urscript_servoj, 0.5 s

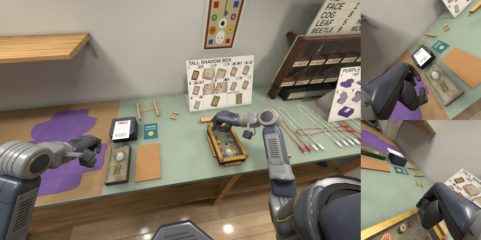R joints 64 32 -47 93 71 -79 -46, 504 -246 92, 17 29 -94, 71 63 32, 0, tips 21 44 81, 18 47 124, 7 44 75, -10 40 66, -22 39 60. L joints 76 42 -69 127 42 -95 15, 408 250 144, 0 0 -100, -99 15 0, 9, tips 18 -30 107, 18 -64 108, 7 -44 74, -10 -40 66, -22 -39 59. Torso joints 558. Base. Camera 111 -13 618, 67 -11 -74, -17 -99 0
servoj([1.1106, 0.5499, -0.8228, 1.6159, 1.2334, -1.3865, -0.8015]) # right
rq_move(255) # right
set_thumb([0.021, 0.044, 0.081]) # right
set_index([0.018, 0.047, 0.124]) # right
set_middle([0.007, 0.044, 0.075]) # right
set_ring([-0.010, 0.040, 0.066]) # right
set_little([-0.022, 0.039, 0.060]) # right
servoj([1.3211, 0.7293, -1.2038, 2.2247, 0.7350, -1.6530, 0.2687]) # left
rq_move(232) # left
set_thumb([0.018, -0.030, 0.107]) # left
set_index([0.018, -0.064, 0.108]) # left
set_middle([0.007, -0.044, 0.074]) # left
set_ring([-0.010, -0.040, 0.066]) # left
set_little([-0.022, -0.039, 0.059]) # left
set_torso([0.558])
set_base([0.000, 0.000, 0.0000])

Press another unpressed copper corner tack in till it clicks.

servoj([0.9647, 0.6801, -0.8113, 1.3934, 1.2872, -1.2542, -0.8411]) # right
set_thumb([0.021, 0.044, 0.080]) # right
set_index([0.017, 0.048, 0.125]) # right
servoj([1.3233, 0.7280, -1.2046, 2.2266, 0.7351, -1.6536, 0.2679]) # left
rq_move(231) # left
set_little([-0.021, -0.039, 0.059]) # left
